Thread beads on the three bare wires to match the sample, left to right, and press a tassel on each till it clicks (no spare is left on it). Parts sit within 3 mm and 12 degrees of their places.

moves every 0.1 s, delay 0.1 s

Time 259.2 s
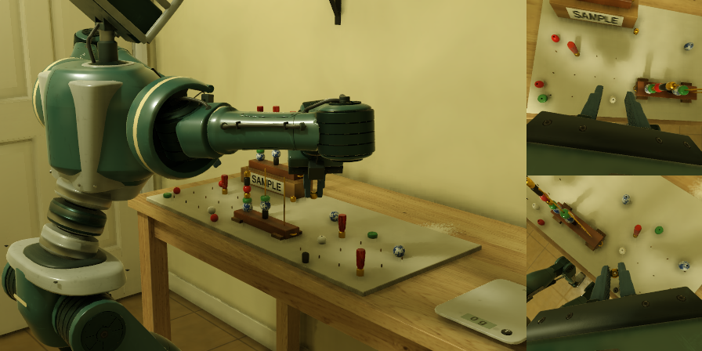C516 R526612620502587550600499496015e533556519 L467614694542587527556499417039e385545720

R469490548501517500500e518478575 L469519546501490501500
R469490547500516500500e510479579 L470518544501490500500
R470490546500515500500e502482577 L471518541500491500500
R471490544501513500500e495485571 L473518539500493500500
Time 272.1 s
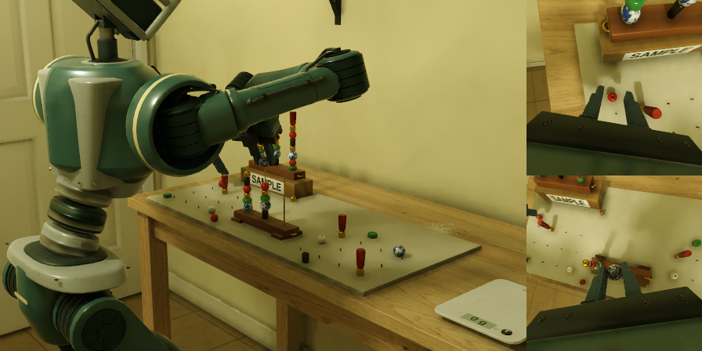C516 R502606661522587545590500456025e537544580 L472635750547587516533500406036e379561722

R500506500
R499507500
R500509500
R500512500
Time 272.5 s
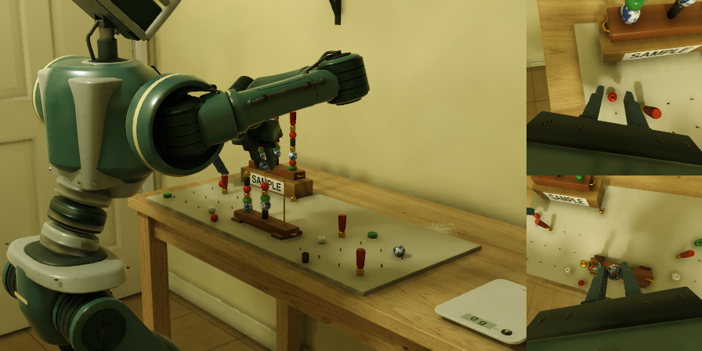C516 R502608662522586545590500456025e538545581 L472635750547587516533500406036e379561722

R500515500
R500516500
R500512500500499500500
R500507500e500499500
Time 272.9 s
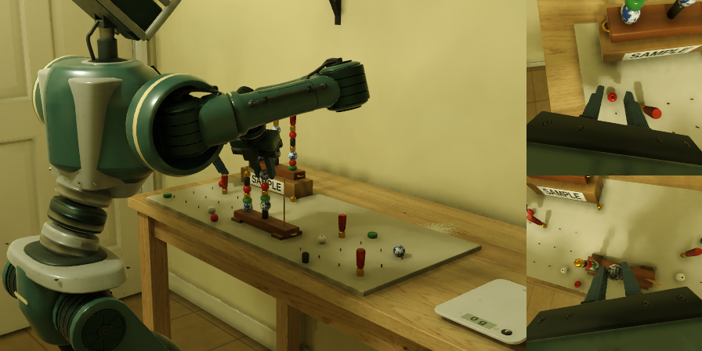C516 R502614662522587545590500456025e538549582 L472635750547587516533500406036e379561722

Re499498501
hold
hold
R500500500
R500500500500500500517
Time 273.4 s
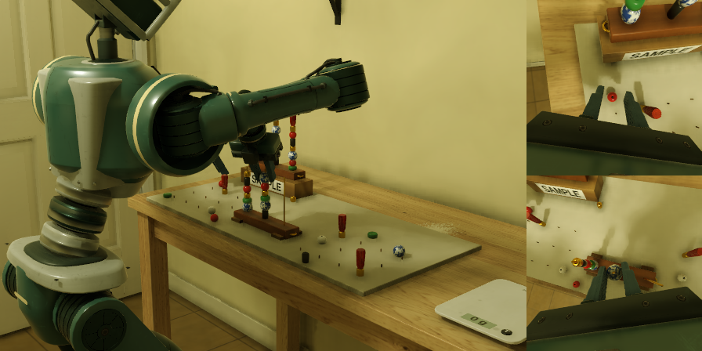C516 R502616662522587545590500457025e538549582 L472634750547587516533500406036e379561722

hold
hold
hold
R500499499
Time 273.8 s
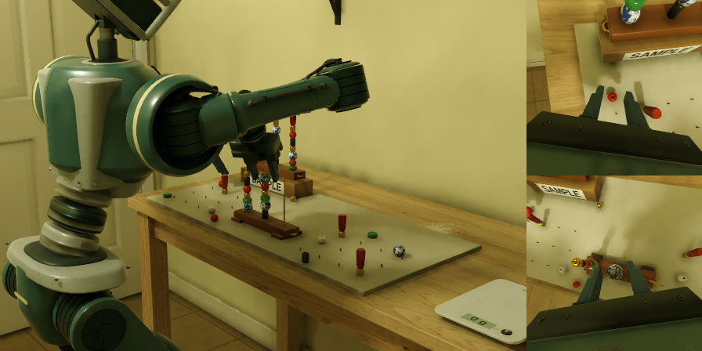C516 R502616662522587545590500457042e538549582 L472635750547587516533500406036e379561722

R500492496
R502484492
R511480487
R522484483500499500500
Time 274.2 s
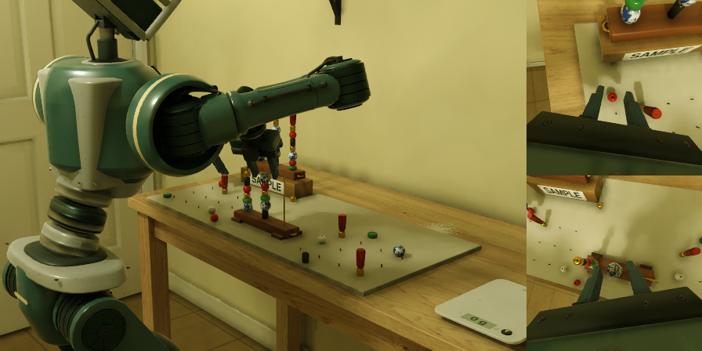C516 R502612660522586545590500457042e538547580 L472635750547587516533500406036e379561722

R534493483
R542504485499498500500
R547513488e506509464
R549517489500498500500e504511466
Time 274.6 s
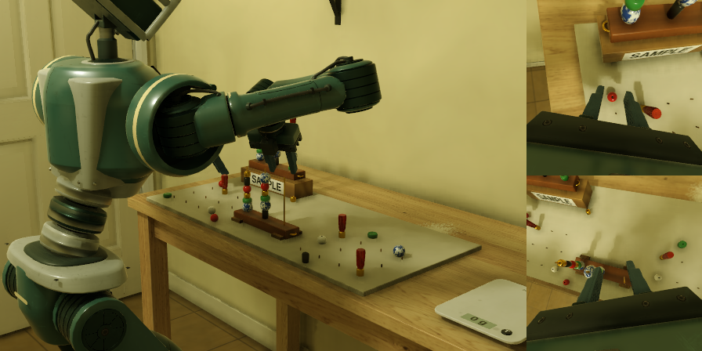C516 R515609653521587546591500459042e541547565 L472634750547587516533500406036e379561722

R550519489500498500500e503512468
R552519489500498500500e501512473
R551519489500498500500
R550519489500498500500
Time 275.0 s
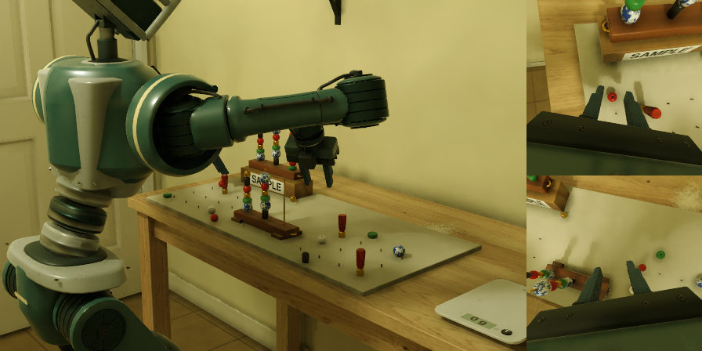C516 R536616649519587546592500461042e543552553 L472634750547587516533500406036e378561722

R547520490
R543522491500499500500
R536524492
R530525493500499499500
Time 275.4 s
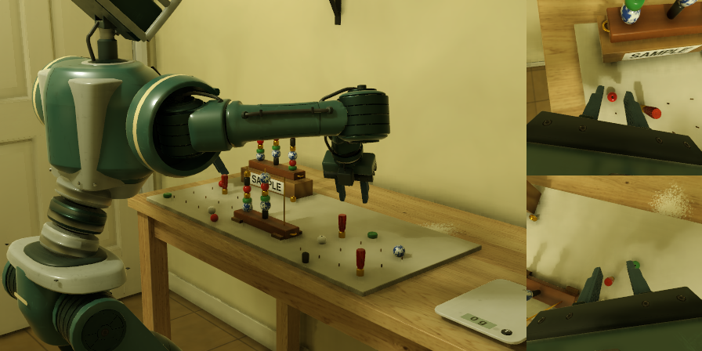C516 R555625644518587546593500463042e543557547 L472634750547587516533500406036e378561722

R519523496500499499500
R510520498500499500500
R503512500
hold
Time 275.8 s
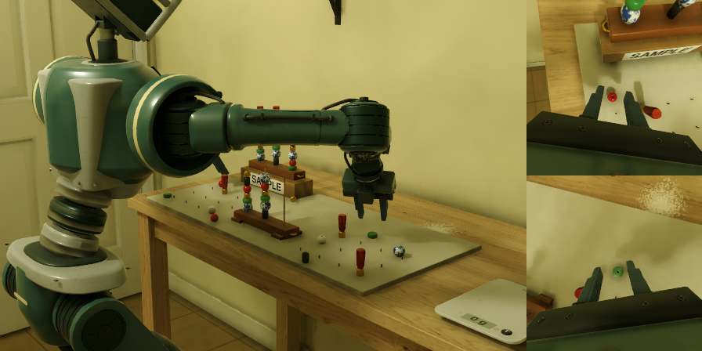C516 R564635642517587546594500465042e543563547 L472635750547587516533500406036e378561722

hold
hold
R500504500e500499502
R500509500e501500503
